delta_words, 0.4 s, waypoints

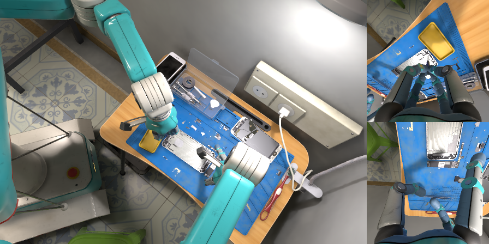R 142 704 105, 0 100 0, 99 0 16, 16, tips 0 -15 111, 93 0 111, 0 14 111, -95 0 110. L -18 692 243, 11 99 -3, -90 11 43, 4, tips 0 9 123, 9 0 123, 0 -9 123, -10 0 124. Base. Camera 785, 4 93 36, 100 -5 0

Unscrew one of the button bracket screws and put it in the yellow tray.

R open 1i503500496m500500500r499500499 L up 4 away 1 close 4t500493496i487502493m502511494r513502493 B500500500
